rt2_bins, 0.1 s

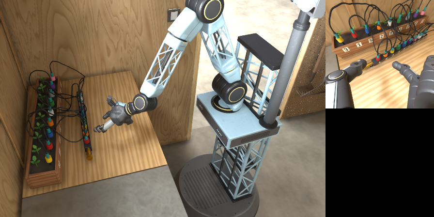R 707 -60 1064, 66 -44 -62, -59 -80 -6, 71, tips 0 -48 175, 30 123 159, 0 46 176, -30 125 156. Base. Camera 822 1015 2073, -28 -70 -66, -93 36 2

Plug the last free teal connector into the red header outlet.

0 118 129 133 130 132 128 138 128 128 128 128 128 128 128 128 128 128 128 128 128 128 128
